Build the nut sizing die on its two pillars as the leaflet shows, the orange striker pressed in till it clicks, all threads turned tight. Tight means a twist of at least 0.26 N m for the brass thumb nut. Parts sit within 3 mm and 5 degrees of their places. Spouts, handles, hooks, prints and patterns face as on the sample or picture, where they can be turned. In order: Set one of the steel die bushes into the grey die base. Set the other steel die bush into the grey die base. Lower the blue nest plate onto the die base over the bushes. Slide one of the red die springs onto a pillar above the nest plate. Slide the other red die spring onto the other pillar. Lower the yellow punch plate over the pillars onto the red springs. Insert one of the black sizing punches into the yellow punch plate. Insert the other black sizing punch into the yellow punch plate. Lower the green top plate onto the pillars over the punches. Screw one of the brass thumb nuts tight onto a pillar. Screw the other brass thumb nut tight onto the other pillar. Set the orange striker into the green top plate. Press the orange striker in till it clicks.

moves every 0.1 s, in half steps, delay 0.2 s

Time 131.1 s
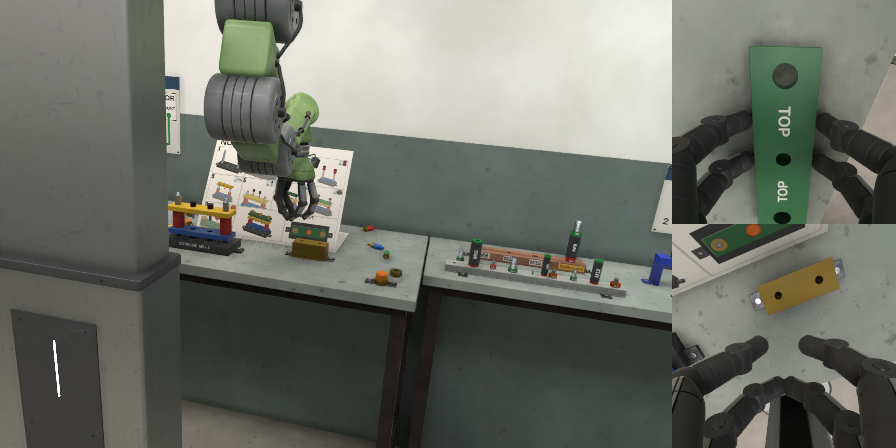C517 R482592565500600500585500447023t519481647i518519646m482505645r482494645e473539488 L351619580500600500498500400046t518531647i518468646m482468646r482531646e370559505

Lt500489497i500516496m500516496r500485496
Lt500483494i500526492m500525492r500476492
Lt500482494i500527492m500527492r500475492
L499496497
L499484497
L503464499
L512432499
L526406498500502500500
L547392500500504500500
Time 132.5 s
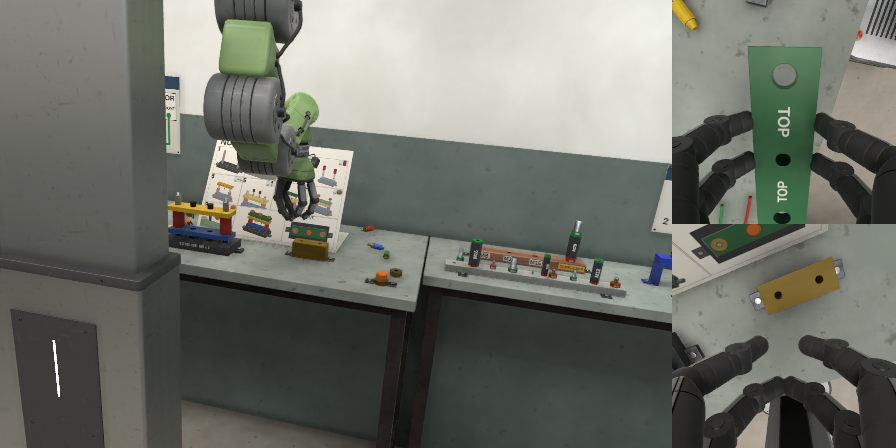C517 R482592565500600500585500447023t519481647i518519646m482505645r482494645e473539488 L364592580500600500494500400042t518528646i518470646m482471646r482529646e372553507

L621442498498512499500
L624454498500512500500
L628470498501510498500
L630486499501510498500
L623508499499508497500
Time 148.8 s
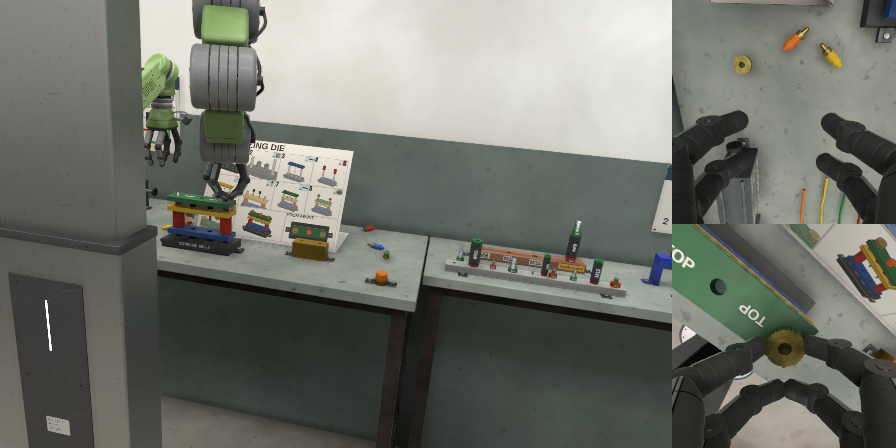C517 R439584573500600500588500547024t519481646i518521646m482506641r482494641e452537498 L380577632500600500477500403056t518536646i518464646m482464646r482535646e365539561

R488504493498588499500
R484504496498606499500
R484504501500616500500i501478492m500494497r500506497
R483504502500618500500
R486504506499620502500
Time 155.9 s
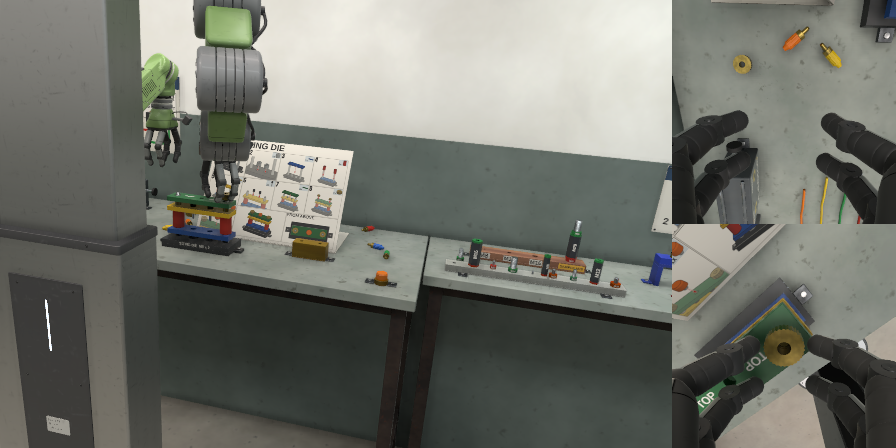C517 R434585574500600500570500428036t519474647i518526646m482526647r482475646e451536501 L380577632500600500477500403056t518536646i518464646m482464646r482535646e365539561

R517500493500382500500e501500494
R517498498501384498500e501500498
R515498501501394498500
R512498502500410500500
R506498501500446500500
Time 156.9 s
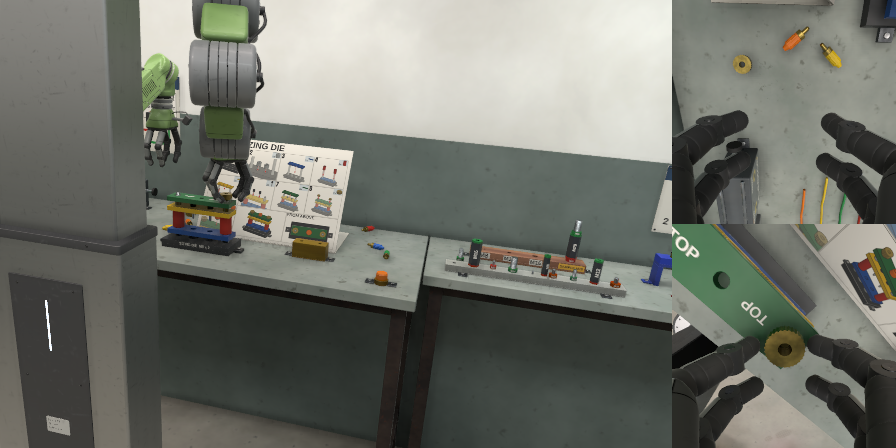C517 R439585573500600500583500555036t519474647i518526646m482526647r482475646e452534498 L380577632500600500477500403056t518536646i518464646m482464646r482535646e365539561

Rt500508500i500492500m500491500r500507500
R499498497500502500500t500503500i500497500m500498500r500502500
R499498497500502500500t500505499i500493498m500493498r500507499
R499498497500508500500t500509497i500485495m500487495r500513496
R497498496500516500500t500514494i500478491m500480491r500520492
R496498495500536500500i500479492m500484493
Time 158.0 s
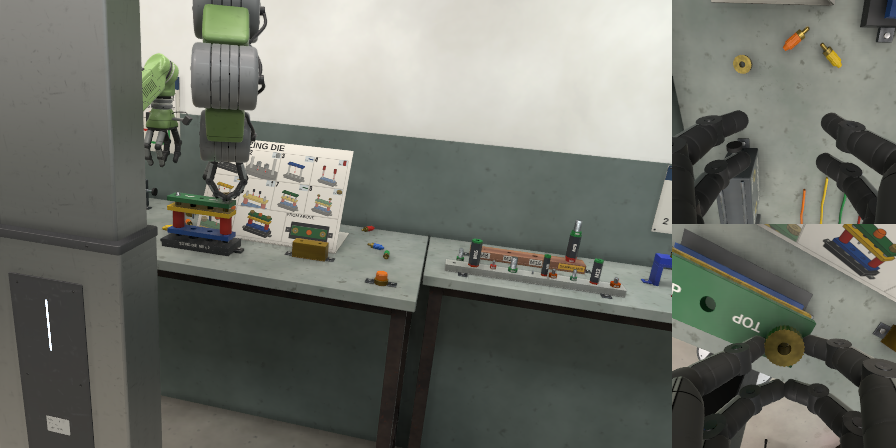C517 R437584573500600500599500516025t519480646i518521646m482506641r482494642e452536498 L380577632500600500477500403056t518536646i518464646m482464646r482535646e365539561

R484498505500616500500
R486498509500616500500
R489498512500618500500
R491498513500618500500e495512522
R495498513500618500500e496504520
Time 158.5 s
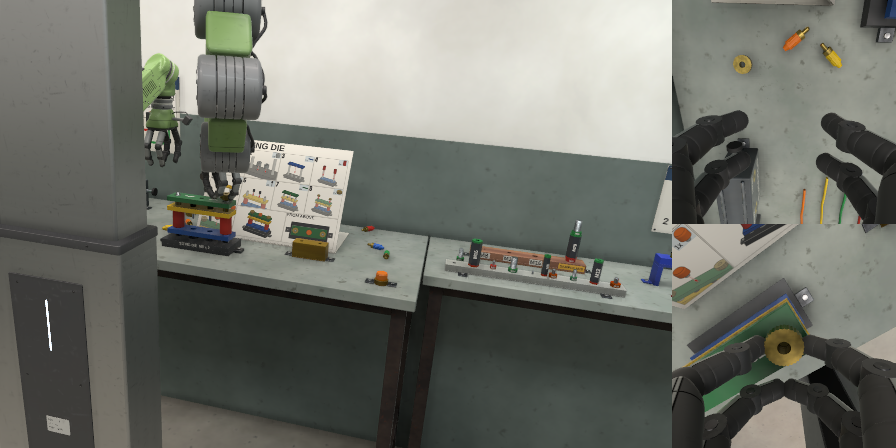C517 R433585574500600500563500423025t519480647i518521647m482506641r482494642e451542502 L380577632500600500477500403056t518536646i518464646m482464646r482535646e365539561

R499498515500618500500e497500519
R503498515502618501500e498498517
R507498513502618501500e497498514
R510498512500618500500e500500513
R511498508500618500500e500498513
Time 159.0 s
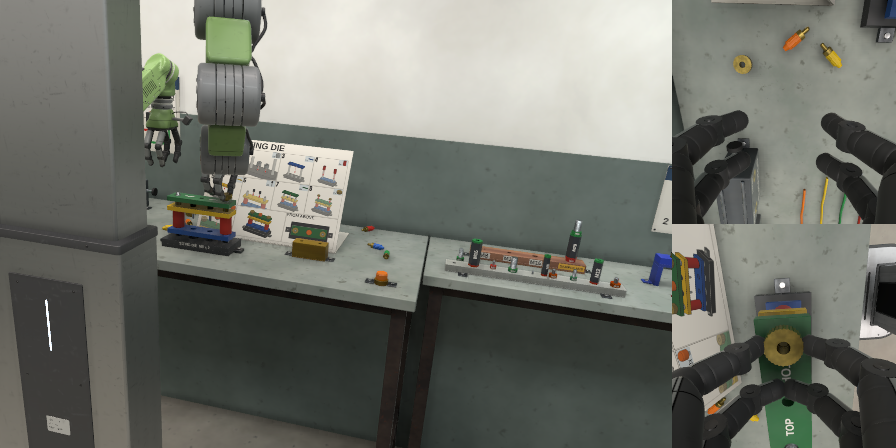C517 R433585579500600500464500407025t519480647i518520647m482506641r482494642e450544507 L380577632500600500477500403056t518536646i518464646m482464646r482535646e365539561

R515498506500618500500e501498507
R516498504502618501500e502500505
R516498499500618500500e502502501
R516498495500618500500e503500499
R515498492500618500500e503500495
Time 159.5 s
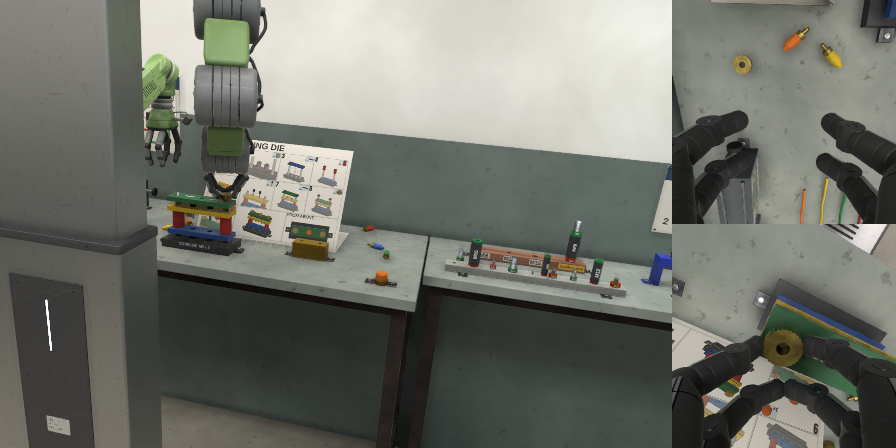C517 R436585581500600500401500486025t519479647i518520647m482506641r482494642e450544509 L380577632500600500477500403056t518536646i518464646m482464646r482535646e365539561

R515498490500618500500e503500490
R512498486500618500500e504500488
R509498482500618500500t500517493e503500486
R508498481500618500500e502502483
R504498480500618500500e502500483
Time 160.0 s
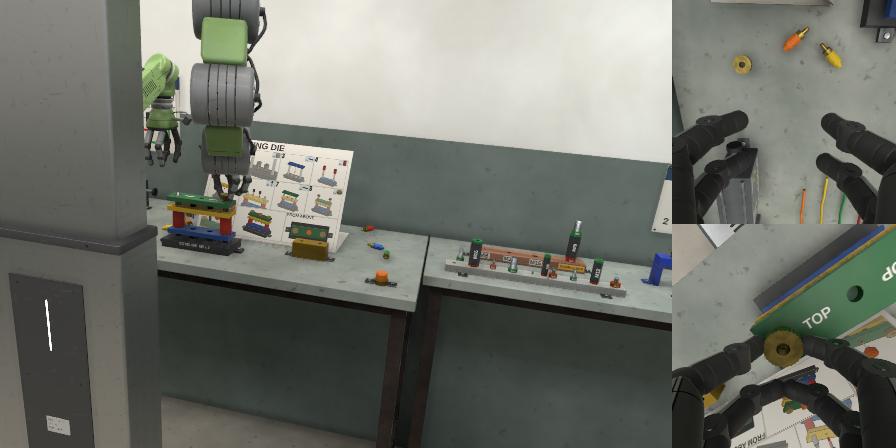C517 R440585580500600500439500579025t519479647i518520647m482506641r482494642e450544507 L380577632500600500477500403056t518536646i518464646m482464646r482535646e365539561

R500498479500618500500e501502485
R495500479500616500500
R493498483500606500500
R493498487500588500500
R496498491500554500500
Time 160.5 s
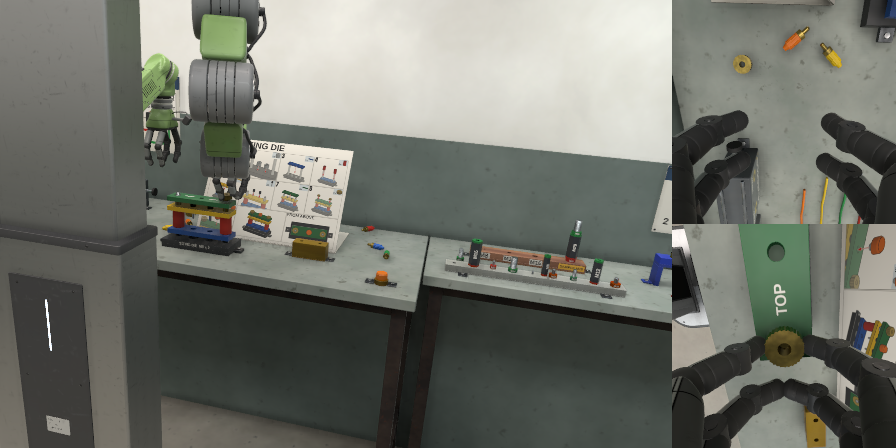C517 R441585575500600500538500592025t519480646i518521647m482506641r482494642e451545502 L380577632500600500477500403056t518536646i518464646m482464646r482535646e365539561

R498498495
hold
hold
hold
hold
R500498496
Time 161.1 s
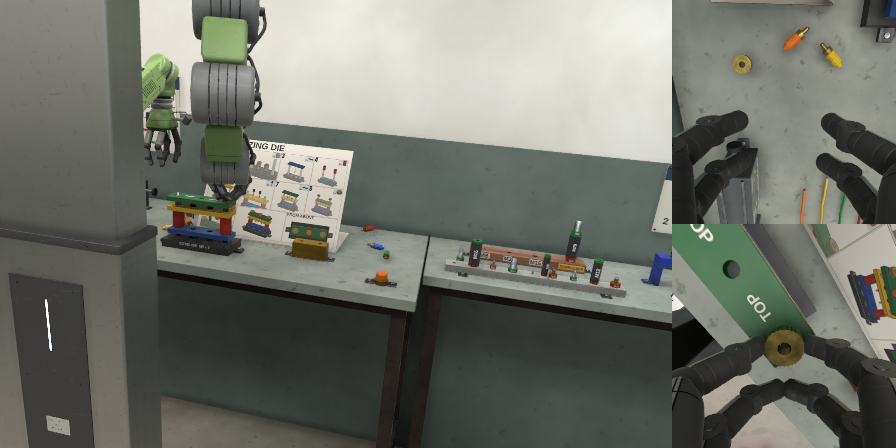C517 R440585574500600500573500569025t519480646i518521647m482506641r482494642e451548502 L380577632500600500477500403056t518536646i518464646m482464646r482535646e365539561

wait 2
Rt500512496i500482494m500495498r500505498
R500498496502498501500t500504499i500494498m500498499r500502499
R502498496502494501500t500499500i500501500m500501500r500499500
R504498497500484500500t500499500i500501500r500499500
R504498502500464500500t500498500i500501500m500502500r500498500
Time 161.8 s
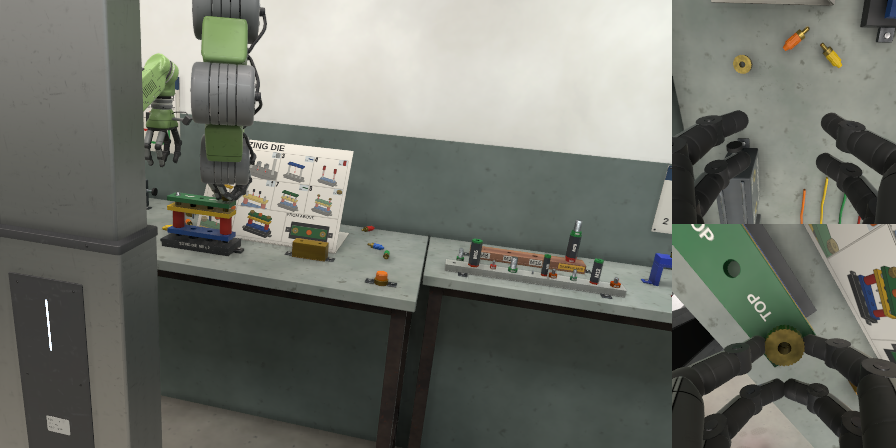C517 R440585574500600500572500569026t519480647i518522647m482506642r482493642e451548502 L380577632500600500477500403056t518536646i518464646m482464646r482535646e365539561

R504500505500442500500t500498500i500502500m500502500r500498500
R506500510500414500500t500495499i500504499m500508501r500492501
R506500514500394500500t500497500i500504499m500513503r500487503e500474509 Le501502503
R502498517500384500500m500514504r500487503
R498498517500382500500i500499500m500511503r500490503
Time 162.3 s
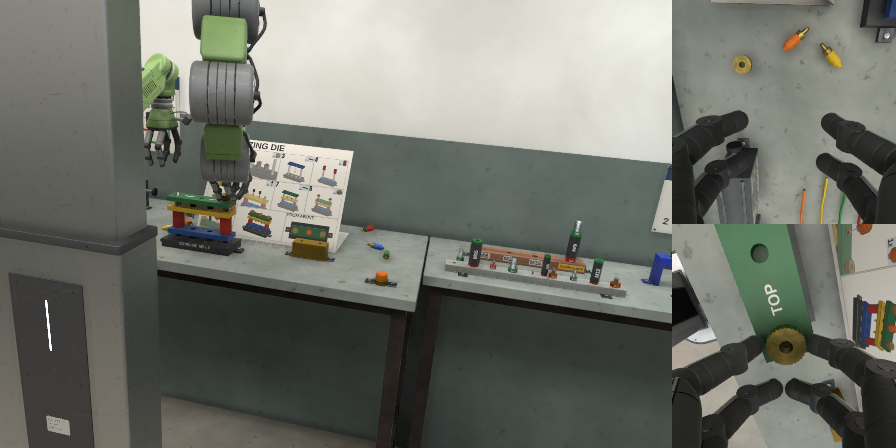C517 R441585575500600500538500592033t519477647i518525647m482509642r482490642e451546502 L380577632500600500477500403056t518536646i518464646m482464646r482535646e365539561

R494498515501382498500m500507502r500494502
R491498513501382498500m500504501r500496501
R487498511500382500500t500499500
R486500509500382500500
R484500505500384500500
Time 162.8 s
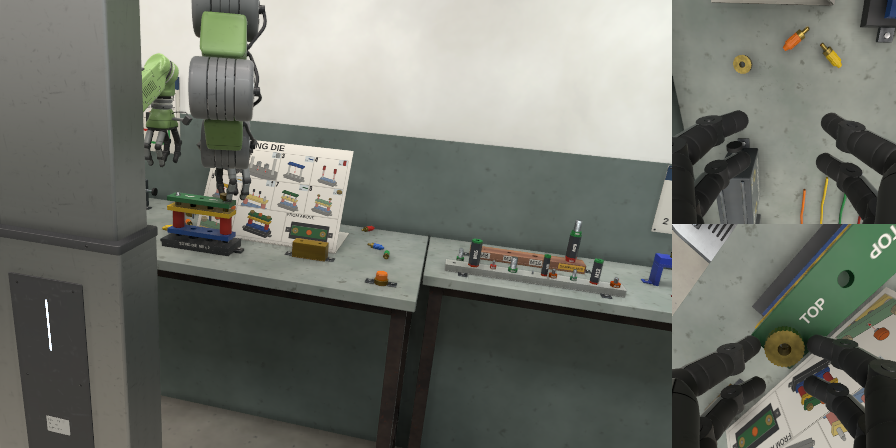C517 R440585580501600500430501572035t519475647i518526647m482525646r482476646e450539506 L380577632500600500477500403056t518536646i518464646m482464646r482535646e365540561

R483498502500382500500
R482498500500382500500
R482498495500382500500
R483498489500382500500e498496495
R486498488500382500500e499504493
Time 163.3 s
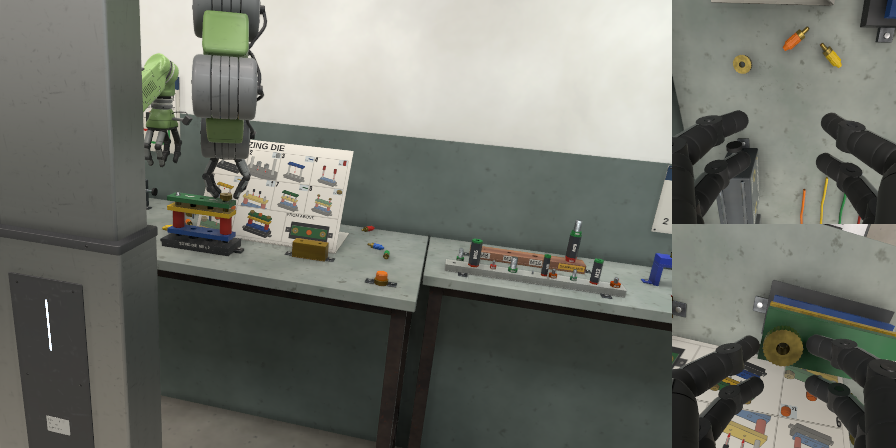C517 R436585581501600500403501475036t519474647i518526647m482525646r482475646e450535506 L380577632500600500477500403056t518536646i518464646m482464646r482535646e365540561

R488500485500382500500e500504491
R491500482500382500500e502502488
R495500479500382500500e503504486
R498498478500382500500e503500486
R501498480500382500500e503500486
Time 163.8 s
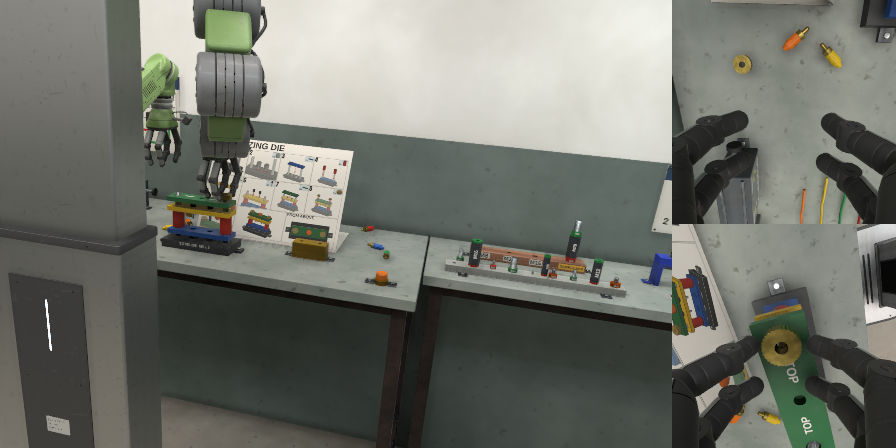C517 R433585578500600500465500406036t519474647i518526647m482525646r482475646e450535504 L380577632500600500477500403056t518536646i518464646m482464646r482535646e365540561

R506498480500382500500e503504486
R509500482500382500500e505504487
R513500484498382499500e504500488
R515500488500382500500e503500490
R516500491500382500500e502502492
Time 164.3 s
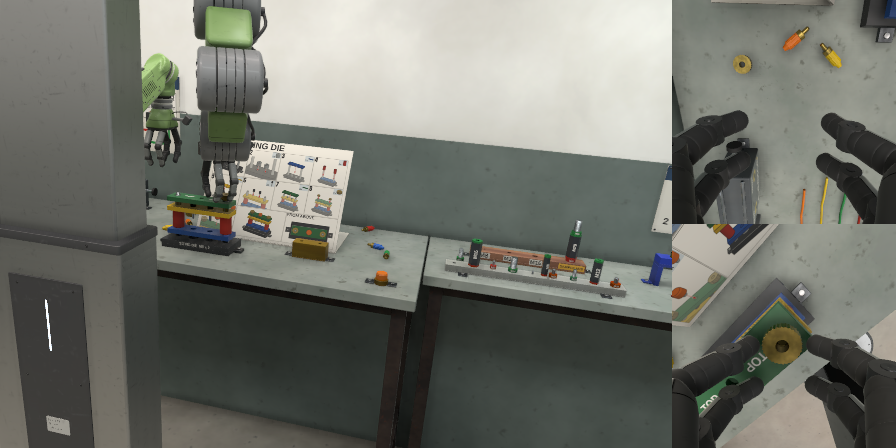C517 R433585574500600500565500424036t519474647i518526647m482525646r482475646e451536500 L380577632500600500477500403056t518536646i518464646m482464646r482535646e365540561

R518500496500382500500e500500496
R519498499501384498500e500498500
R516498499501394498500e500494500
R512498502500410500500e500494504
R508500502500444500500e499496506
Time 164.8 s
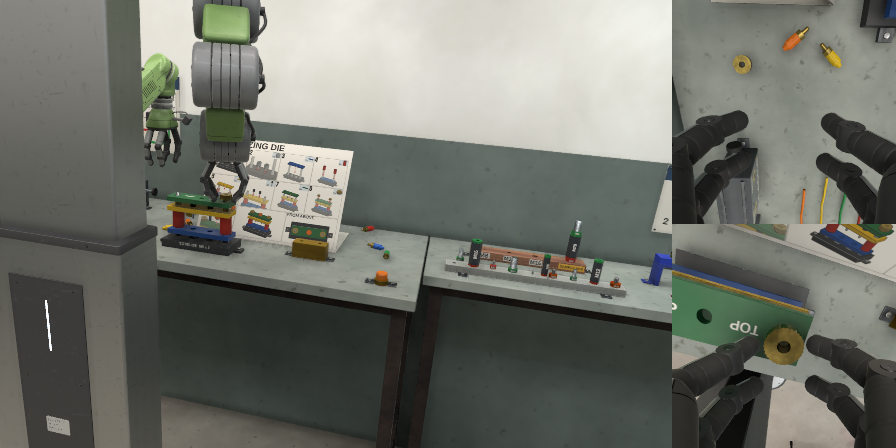C517 R438585572500600500598500518036t519474647i518526647m482525646r482475646e452536498 L380577632500600500477500403056t518536646i518464646m482464646r482535646e365540561

hold
hold
hold
Rt500506500i500494500m500495500r500505500
R499498497500502500500t500511500i500489500m500490500r500510500
Rt500504499i500495499m500495499r500505499
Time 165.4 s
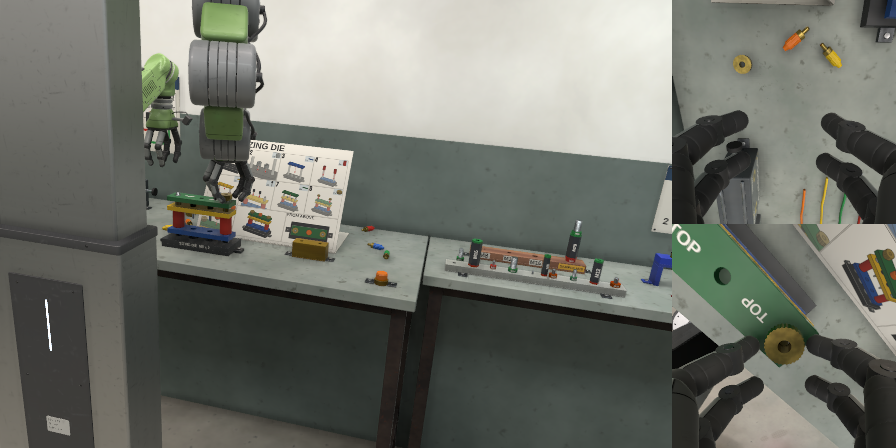C517 R440585573500600500582500557036t519474647i518526647m482525646r482475646e452535498 L380577632500600500477500403056t518536646i518464646m482464646r482535646e365540561

R498500499500502500500t500506497i500488495m500490496r500510496
R498500499500506500500t500511494i500480491m500485493r500515493
R496498498500516500500t500513495i500479492m500484494r500516494
R493498496500536500500t500514495i500478492m500487496r500513496
R489498494500558500500t500514495m500493498r500507498
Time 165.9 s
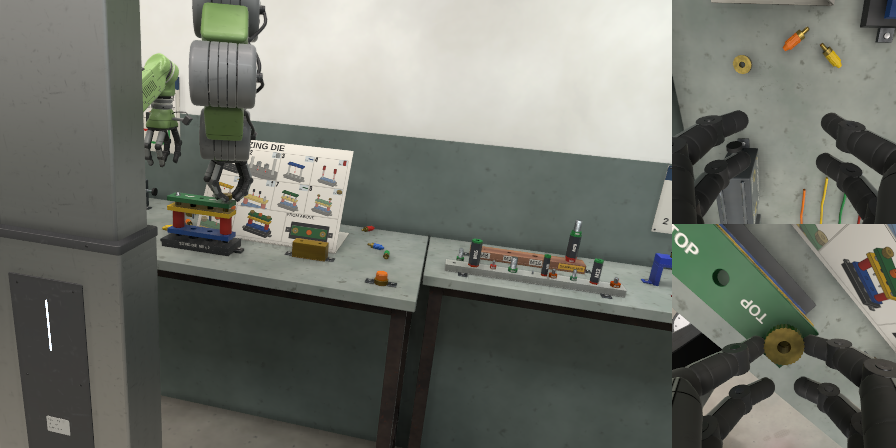C517 R439585573500600500583500555026t519479646i518521646m482513643r482487643e452535498 L380577632500600500477500403056t518536646i518464646m482464646r482535646e365540561

R485498494500586500500 Le499494502
R481498497502606501500
R482498500502616501500
R483498502500618500500
R483498507500618500500
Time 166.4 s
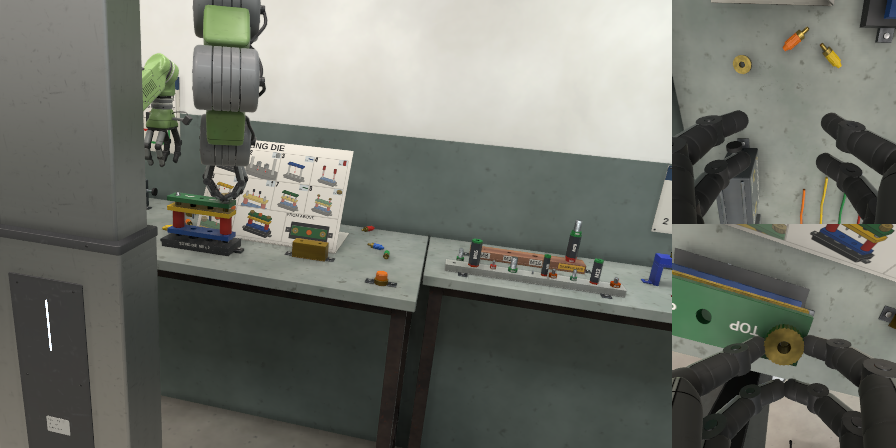C517 R437585572500600500600500498025t519480645i518521646m482506641r482494641e452539498 L380577632500600500477500403056t518536646i518464646m482464646r482535646e365539561

R484498509500618500500
R489498512500618500500
R493498514500618500500e496508520
R496498516502618501500e495502518
R499498515502618501500e495502518
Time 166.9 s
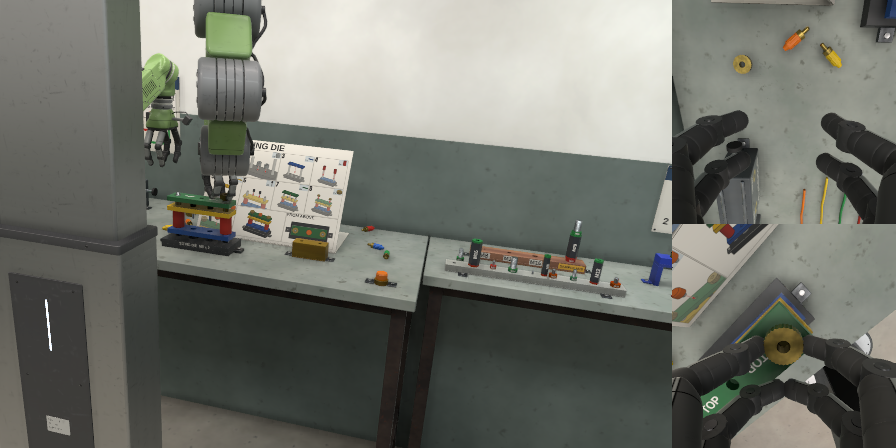C517 R433585575500600500537500407025t519480646i518520646m482506641r482494641e450544504 L380577632500600500477500403056t518536646i518464646m482464646r482535646e365539561

R504498514500618500500e498502517
R507498513500618500500e498500517
R510498512500620500500e500500513
R513498509500620500500e499500511
R515498506500618500500e501498507
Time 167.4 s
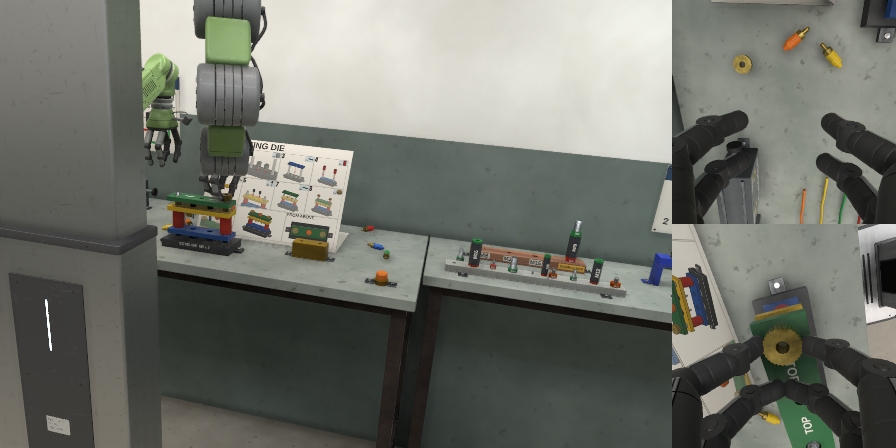C517 R433585579500600500447500415024t519479646i518520646m482506641r482494641e449545507 L380577632500600500477500403056t518536646i518464646m482464646r482535646e365539561

R517498502500618500500e503498504
R517498498500620500500e503500499
R517498493500620500500e504500497
R517498489500620500500e504500493
R515498485500618500500e503502490
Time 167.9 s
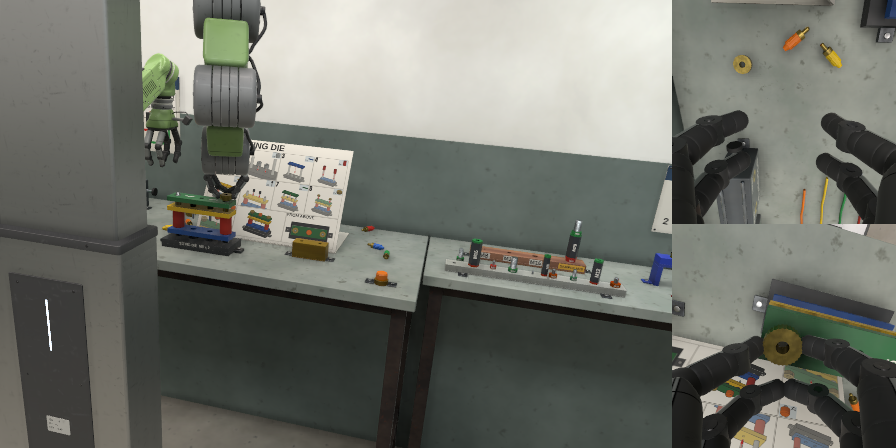C517 R437585582500600500400500506024t519479646i518520646m482506641r482494641e450545509 L380577632500600500477500403056t518536646i518464646m482464646r482535646e365539561

R511498483500618500500e502502488
R509498480500618500500e503500486
R505498478500620500500e502498483
R501498478500618500500e502498483
R498498478502618501500e502502483
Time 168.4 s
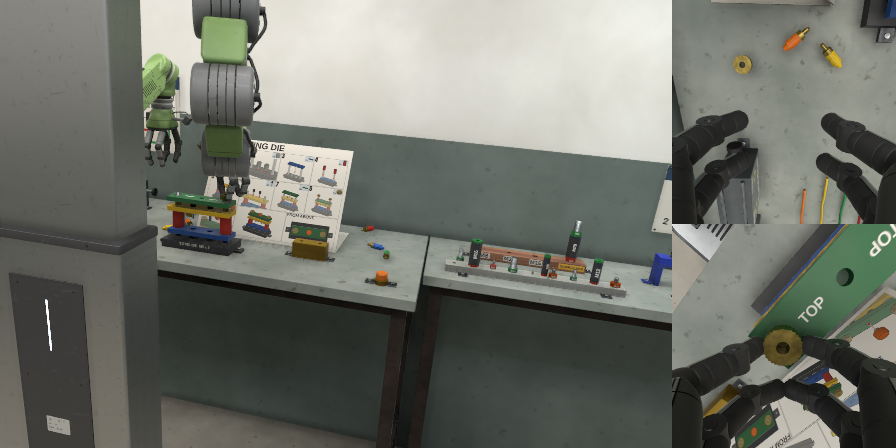C517 R441585579500600500457500590025t519480646i518520646m482506641r482494641e451545506 L380577632500600500477500403056t518536646i518464646m482464646r482535646e365539561

R493498478502616501500e502508488
R490498481500606500500
R490500485499588502500
R493498492499554502500
R496498495
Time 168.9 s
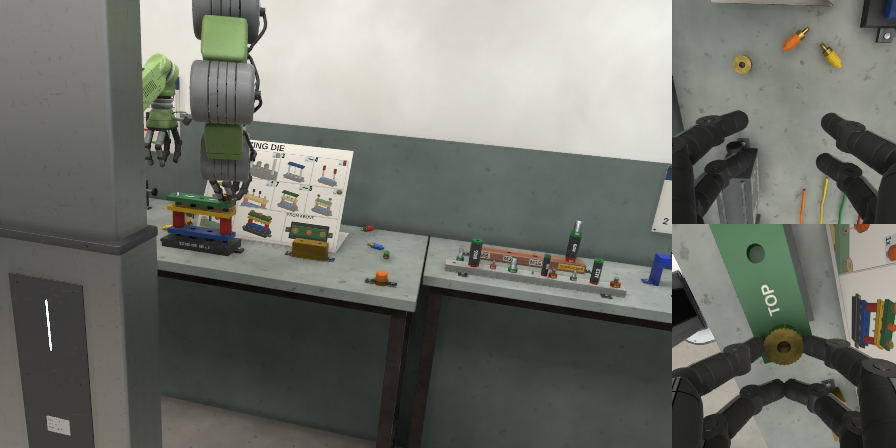C517 R441585574501600500555499583025t519480646i518521646m482506641r482494641e451546502 L380577632500600500477500403056t518536646i518464646m482464646r482535646e365539561

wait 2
Rt500507498i500488497m500497499r500503499
Rt500501500i500499500m500499500r500501500
R499498497500492500500t500499500i500501500m500501500r500499500
R501500498500484500500t500498500i500501500m500502500r500498500
R504500502500464500500t500498500i500501500m500502500r500498500
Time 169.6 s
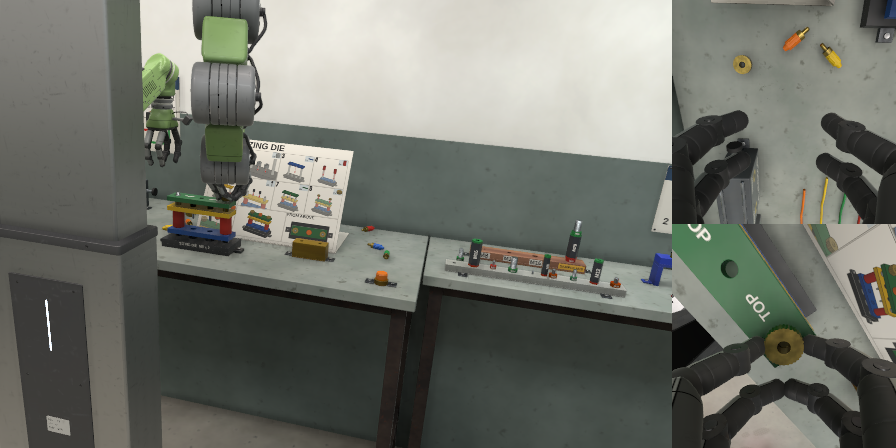C517 R440585574500600500574500568026t518479646i518521647m482506642r482493642e451548502 L380577632500600500477500403056t518536646i518464646m482464646r482535646e365539561

R503500506500442500500t500497500i500502500m500503500r500497500
R506498510500414500500t500496500i500504499m500511502r500489502
R506498514500394500500t500498500m500514503r500486503
R503498515500384500500i500501500m500513504r500487504
R499500515500382500500m500509503r500491503
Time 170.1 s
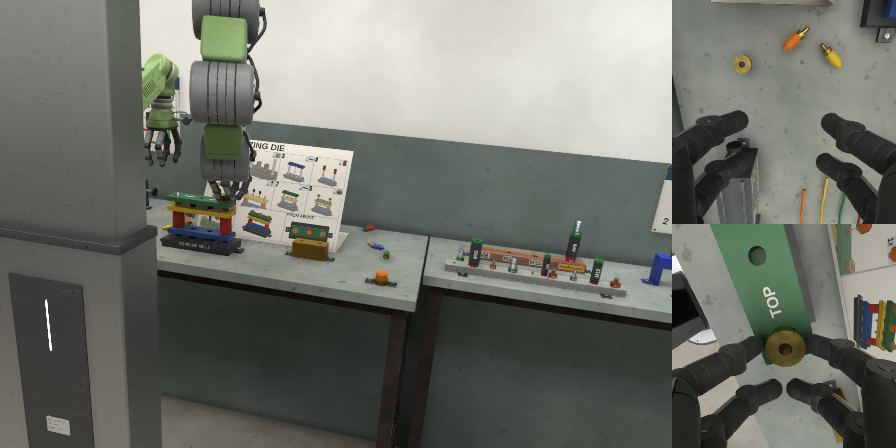C517 R441585575500600499540500592033t519476646i518525647m482511642r482489642e451546503 L380577632500600500477500403056t518536646i518464646m482464646r482535646e365539561

R496500516502380501500m500505502e499478511
R493498514502380501500t500499500i500499500m500503501r500497501
R489498512500382500500
R485500508501382498500
R483498507502382501500
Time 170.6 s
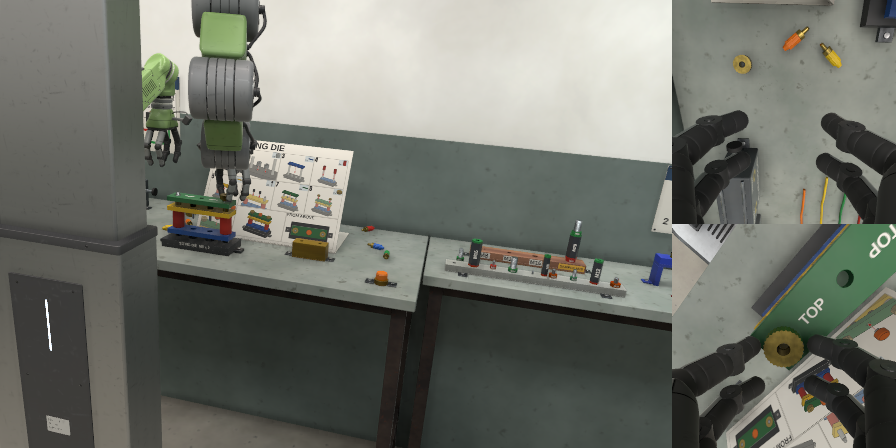C517 R440585580500600500439500579035t519475646i518526647m482524647r482475646e451540505 L380577632500600500477500403056t518536646i518464646m482464646r482535646e365539561

R481498501500380500500
R483498498500382500500
R483498493500382500500
R482500491500382500500e498498495
R484500487500380500500e499502493
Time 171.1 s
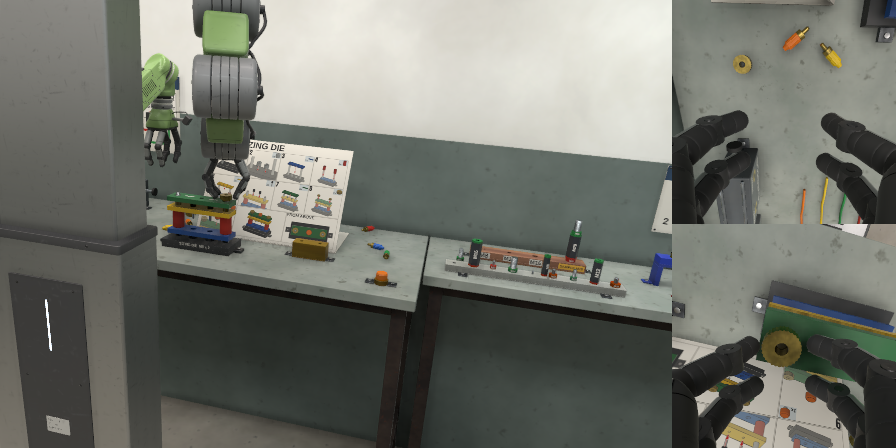C517 R436585581500600500401500485036t519474646i518526647m482525647r482475647e450536507 L380577632500600500477500403056t518536646i518464646m482464646r482535646e365539561

R488498485500380500500e501504489
R491498482500380500500e502502488
R495500479500382500500e503504486
R500498479500382500500e504502484
R504500480500380500500e504502484
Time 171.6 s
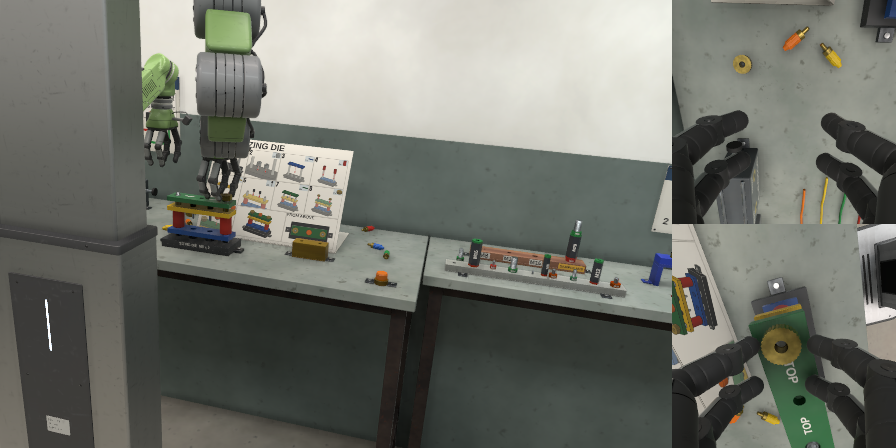C517 R432585578500600500466500406036t519474646i518526647m482525647r482475647e450535504 L380577632500600500477500403056t518536646i518464646m482464646r482535646e365539561

R506500480500380500500e504502484
R509500482500382500500e503500486
R512498486500382500500e504500488
R515498490500382500500e503502490
R518500491500380500500e502500492
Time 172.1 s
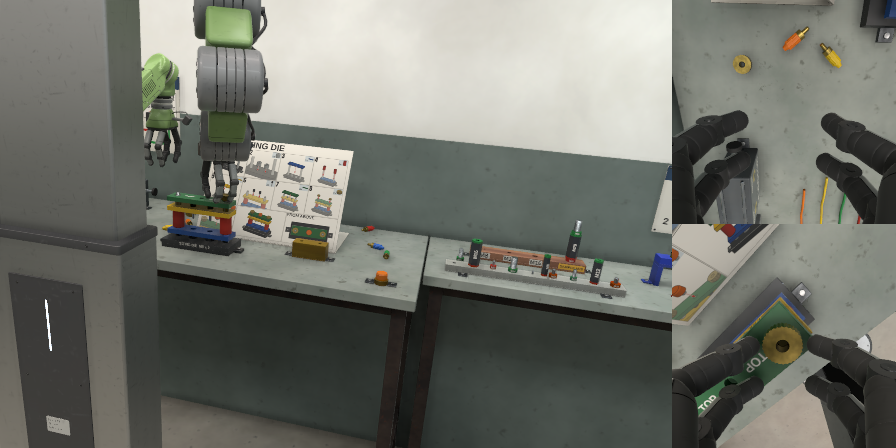C517 R434585573500600500573500432036t519474646i518526647m482525647r482475647e451536499 L380577632500600500477500403056t518536646i518464646m482464646r482535646e365539561

R519500494500380500500e501500494
R519498499501382498500e501500498
R515500501501394498500e499498502
R512500502498412499500
R508500502498446499500
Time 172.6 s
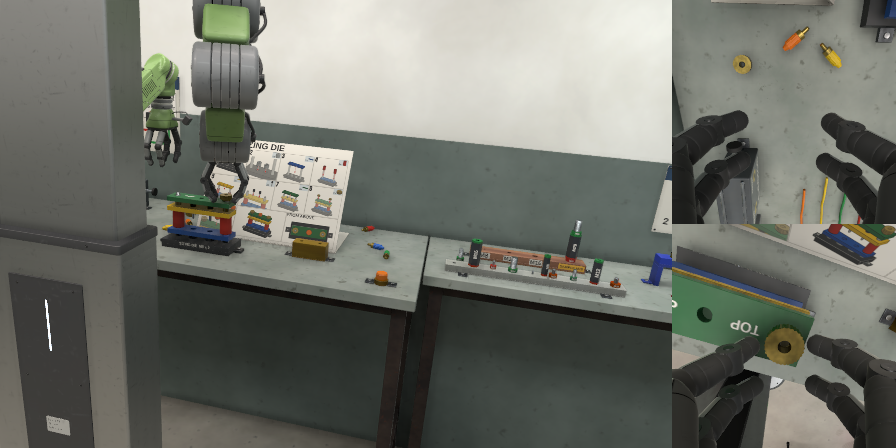C517 R438585572500600500598500521036t519474646i518526647m482525647r482475647e452536498 L380577632500600500477500403056t518536646i518464646m482464646r482535646e365539561

hold
hold
R499498497502500501500
hold
hold
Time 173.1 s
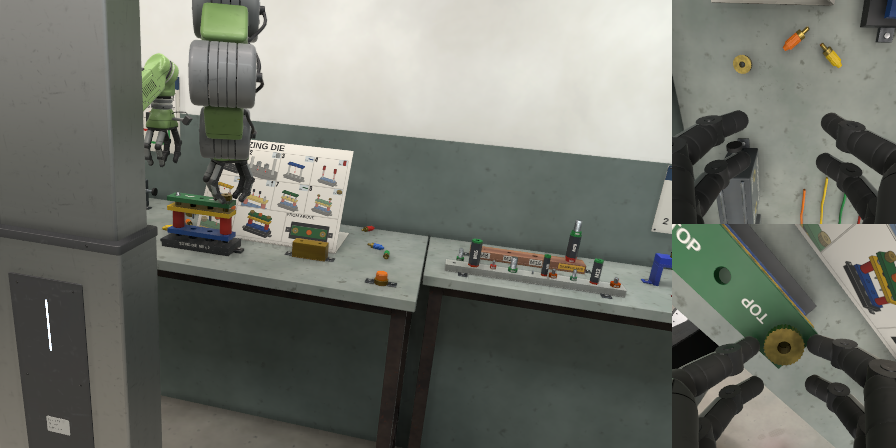C517 R440585573500600500581500559036t519474646i518526647m482525647r482475647e452534498 L380577632500600500477500403056t518536646i518464646m482464646r482535646e365539561

Rt500502500i500497500m500497500r500503500
Rt500508500i500491500m500491500r500509500
R499500497500502500500t500504500i500498499m500498499r500502499
R499500497500504500500t500504499i500492498m500493498r500507498
R499500497500508500500t500507497i500486495m500488495r500512495
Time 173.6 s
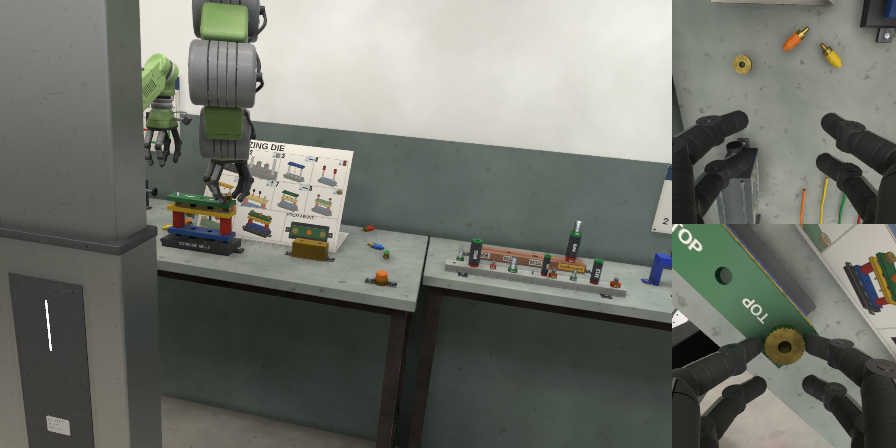C517 R439585573500600500581500559028t519478646i518523647m482521647r482479647e452535498 L380577632500600500477500403056t518536646i518464646m482464646r482535646e365539561

R497500496500514500500t500513495i500478492m500480493r500520493
R494498494500534500500m500484494r500516494
R490498493500558500500t500514495i500478492m500488496r500512496
R486498493500586500500m500493497
R482498495500606500500r500507497
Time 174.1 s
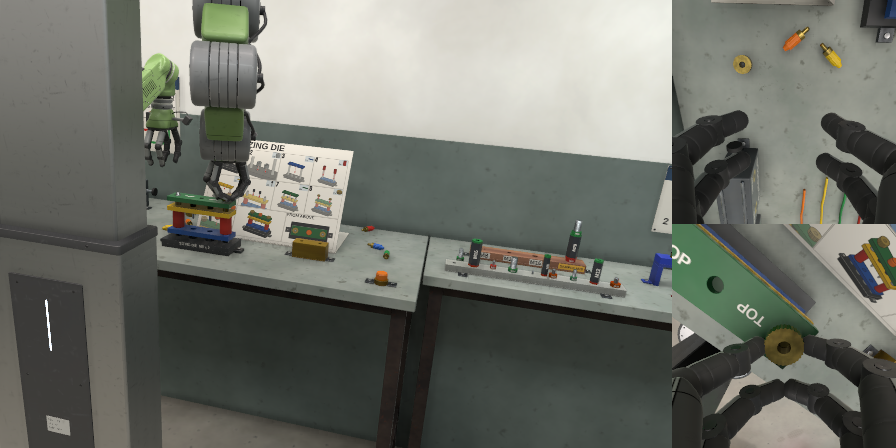C517 R439585573500600500590500543024t518480646i518521646m482506641r482494641e452535498 L380577632500600500477500403056t518536646i518464646m482464646r482535646e365539561

R480498499500616500500m500493497
R481498501500620500500
R484498505502620501500
R486500509502618501500
R487500511500618500500
